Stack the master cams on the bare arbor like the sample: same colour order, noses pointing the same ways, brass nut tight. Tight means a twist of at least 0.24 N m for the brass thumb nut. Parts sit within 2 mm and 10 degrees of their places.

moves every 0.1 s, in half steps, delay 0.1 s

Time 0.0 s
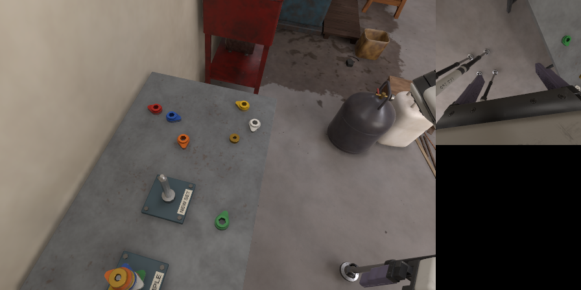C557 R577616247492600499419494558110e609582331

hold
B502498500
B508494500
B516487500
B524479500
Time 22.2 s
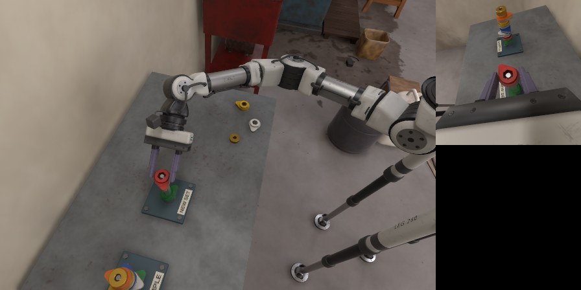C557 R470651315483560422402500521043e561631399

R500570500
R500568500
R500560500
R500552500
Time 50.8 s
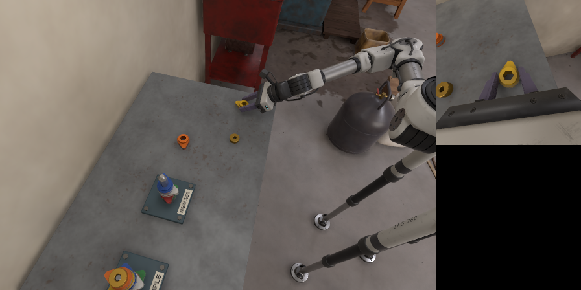C557 R529682412426566516521500598043e659626426

R459428435500472500500
R449432421500466500500e439422514
R446438418501466502500e435422511
R443446413499466503500
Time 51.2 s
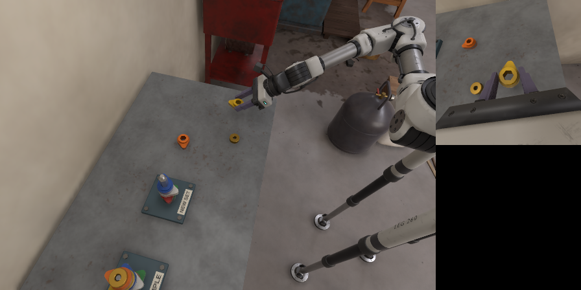C557 R520669397425566500500500600043e647611429

R443452411498466501500
R442456409500466500500
R442458409500466500500e413448494
R441460407500466500500e411448488
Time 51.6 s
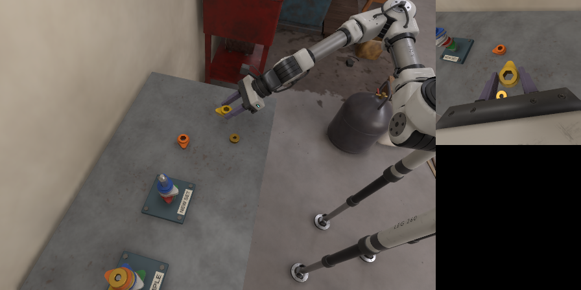C557 R509660379427566482476500597043e630600429

R442460409501466502500e412456484
R444462408501468502500
R444460408498468501500
R444460408500466500500
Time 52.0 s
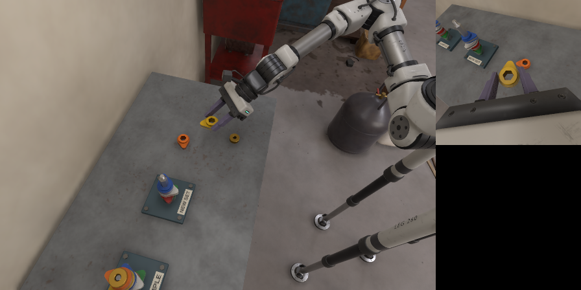C557 R497652360433566466455500589043e613594425

R444462410500466500500
R444462410500466500500
R444464408498468501500
R443470407499466503500
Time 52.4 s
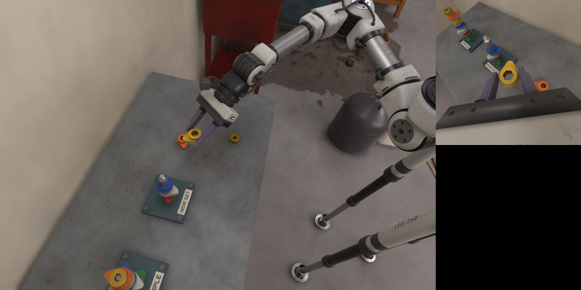C557 R486645341443566451435500576043e594600421

R443480407501466502500
R443490407500466500500
R446500409500468500500
R455506425498474501500
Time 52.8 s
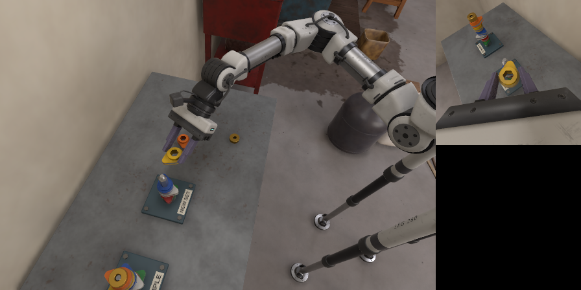C557 R474642322457566439419500558043e574608411

R467508444500480500500
R482506471
hold
R500498500499500503500
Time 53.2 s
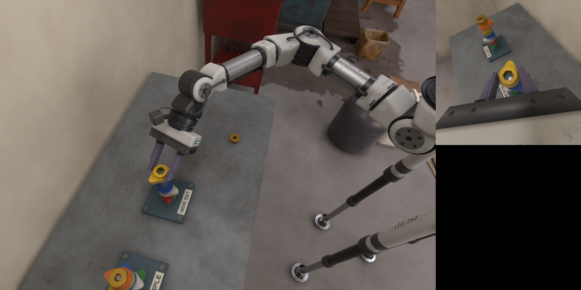C557 R470644315463566435414500550043e566612405

hold
R500500500
hold
R500504500
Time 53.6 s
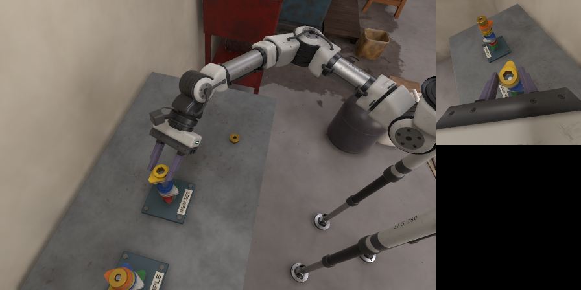C557 R470644315462566435413500550043e567612405

R498512501500502500500
R498520501
R500524500
R500526500
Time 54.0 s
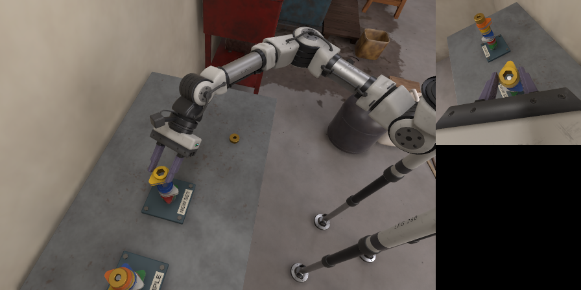C557 R470647315462566435414500551043e567613405

R500528500
R500532500
R501542502
R500540500
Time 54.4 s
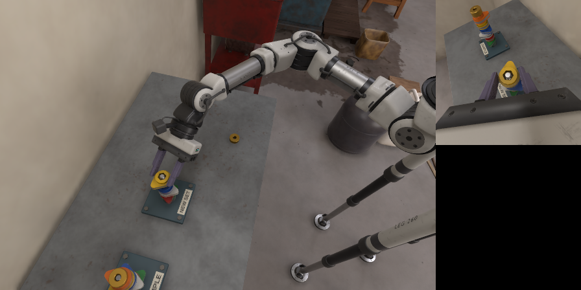C557 R470654315462566435414500551043e567617405

R500532500
R500518500500500500521
R500508500
hold
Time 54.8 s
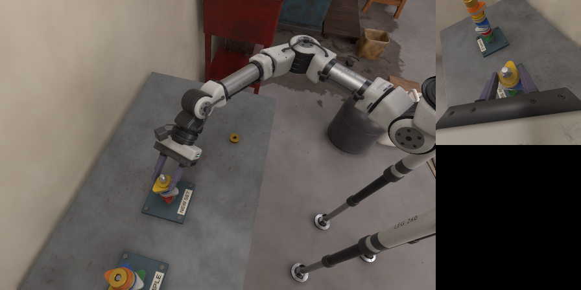C557 R470658315462565435414500551049e567620406

hold
hold
R500500500
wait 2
R512490523500498500500
R523482551500494500505
